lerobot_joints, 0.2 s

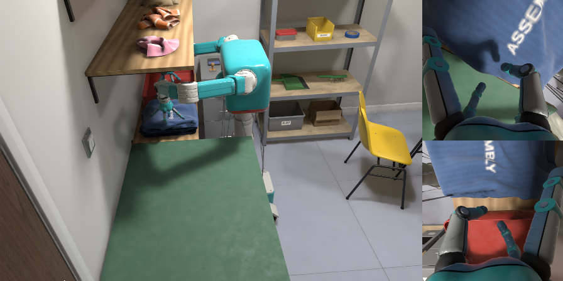R joints 68 38 -45 97 82 -101 111, 465 -121 186, -1 19 -98, 71 -69 -14, 29, tips 0 -21 123, 97 0 108, 0 21 123, -97 0 108. L joints 92 54 -93 102 -79 66 -38, 457 175 127, -1 -11 -99, -19 -98 11, 42, tips 0 28 123, 96 0 108, 0 -28 123, -93 0 111. Torso joints 477. Base. Camera 230 1699 1112, -1 -80 -61, -100 4 -4
{"right_j1.pos": 67.8, "right_j2.pos": 38.1, "right_j3.pos": -45.1, "right_j4.pos": 97.3, "right_j5.pos": 82.4, "right_j6.pos": -101.3, "right_j7.pos": 111.4, "right_grip.pos": 23, "right_thumb_x.pos": 0.0, "right_thumb_y.pos": -21.1, "right_thumb_z.pos": 123.2, "right_index_x.pos": 96.7, "right_index_y.pos": 0.0, "right_index_z.pos": 108.2, "right_middle_x.pos": 0.0, "right_middle_y.pos": 21.0, "right_middle_z.pos": 123.3, "right_ring_x.pos": -96.5, "right_ring_y.pos": 0.0, "right_ring_z.pos": 108.2, "left_j1.pos": 91.8, "left_j2.pos": 54.4, "left_j3.pos": -93.0, "left_j4.pos": 102.3, "left_j5.pos": -79.0, "left_j6.pos": 66.4, "left_j7.pos": -38.1, "left_grip.pos": 33, "left_thumb_x.pos": 0.0, "left_thumb_y.pos": 27.8, "left_thumb_z.pos": 123.3, "left_index_x.pos": 96.5, "left_index_y.pos": 0.0, "left_index_z.pos": 108.3, "left_middle_x.pos": 0.0, "left_middle_y.pos": -27.6, "left_middle_z.pos": 123.3, "left_ring_x.pos": -93.5, "left_ring_y.pos": 0.0, "left_ring_z.pos": 111.0, "t1.pos": 476.8, "forward.pos": 0.0, "left.pos": 0.0, "turn_left.pos": 0.0}

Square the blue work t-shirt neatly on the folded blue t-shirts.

{"right_j1.pos": 67.8, "right_j2.pos": 38.1, "right_j3.pos": -45.1, "right_j4.pos": 97.3, "right_j5.pos": 82.4, "right_j6.pos": -101.3, "right_j7.pos": 111.4, "right_grip.pos": 23, "right_thumb_x.pos": 0.0, "right_thumb_y.pos": -21.2, "right_thumb_z.pos": 123.2, "right_index_x.pos": 96.6, "right_index_y.pos": 0.0, "right_index_z.pos": 108.3, "right_middle_x.pos": 0.0, "right_middle_y.pos": 20.8, "right_middle_z.pos": 123.3, "right_ring_x.pos": -96.6, "right_ring_y.pos": 0.0, "right_ring_z.pos": 108.1, "left_j1.pos": 91.7, "left_j2.pos": 53.6, "left_j3.pos": -93.5, "left_j4.pos": 102.0, "left_j5.pos": -79.5, "left_j6.pos": 66.2, "left_j7.pos": -34.3, "left_grip.pos": 34, "left_thumb_x.pos": 0.0, "left_thumb_y.pos": 27.9, "left_thumb_z.pos": 123.3, "left_index_x.pos": 96.5, "left_index_y.pos": 0.0, "left_index_z.pos": 108.2, "left_middle_x.pos": 0.0, "left_middle_y.pos": -28.0, "left_middle_z.pos": 123.3, "left_ring_x.pos": -96.1, "left_ring_y.pos": 0.0, "left_ring_z.pos": 108.4, "t1.pos": 476.8, "forward.pos": 0.0, "left.pos": 0.0, "turn_left.pos": 0.0}
